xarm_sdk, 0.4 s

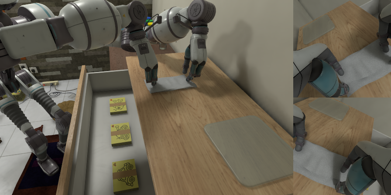R 788 234 980, -3 27 -96, 71 -67 -21, 15, tips 21 33 153, 23 83 154, 9 55 93. L 901 351 980, -23 5 -97, -70 69 20, 14, tips 21 -34 153, 23 -82 155, 9 -55 93. Camera 1126 -307 1377, -44 65 -62, 83 56 1
right.set_servo_cartesian([788.1, 234.4, 979.7, -167.6, -9.8, 44.5])
right.set_gripper_position(110)
right.move_thumb(21.2, 33.0, 153.0)
right.move_index(23.0, 83.2, 154.4)
right.move_middle(8.9, 54.5, 92.7)
left.set_servo_cartesian([900.7, 351.0, 980.2, 168.3, -7.3, -132.9])
left.set_gripper_position(99)
left.move_thumb(21.4, -34.0, 153.4)
left.move_index(23.1, -81.7, 154.6)
left.move_middle(8.7, -54.7, 93.3)

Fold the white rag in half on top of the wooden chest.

right.set_servo_cartesian([783.8, 240.3, 978.0, -177.5, -10.0, 45.8])
right.set_gripper_position(165)
right.move_thumb(21.3, 28.2, 153.0)
right.move_index(22.1, 88.7, 154.4)
right.move_middle(8.8, 54.5, 92.8)
left.set_servo_cartesian([894.7, 355.7, 978.2, 177.2, -7.6, -134.2])
left.set_gripper_position(168)
left.move_thumb(21.5, -28.2, 153.4)
left.move_index(22.2, -88.3, 154.9)
left.move_middle(8.7, -54.7, 93.4)
